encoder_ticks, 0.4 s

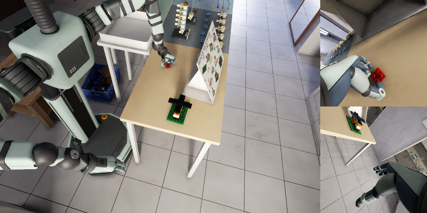R joints 127 76 44 118 41 1 -85, 453 -291 152, 0 0 -100, 82 57 0, 81, tips 13 -10 103, 18 89 104, 3 90 105, -11 90 102. L joints 122 42 -17 110 10 28 8, 368 494 6, -7 -8 -99, -61 -78 10, 29, tips 13 -11 91, 13 -68 92, 5 -36 62, -8 -34 55. Torso joints 742. Base. Camera 710 -426 908, -22 53 -82, 91 42 3
3498,2910,2545,3396,2511,2054,1085,81,13,-10,103,18,89,104,3,90,105,-11,90,102,3433,2529,1857,3297,2158,2363,2137,29,13,-11,91,13,-68,92,5,-36,62,-8,-34,55,742,0,0,2048

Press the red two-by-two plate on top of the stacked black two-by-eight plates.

3498,2909,2545,3396,2510,2054,1085,81,13,-10,103,18,89,104,3,90,105,-11,90,102,3505,2515,1816,3334,2164,2344,2132,29,12,-10,91,13,-68,92,5,-36,61,-8,-34,55,742,0,0,2048
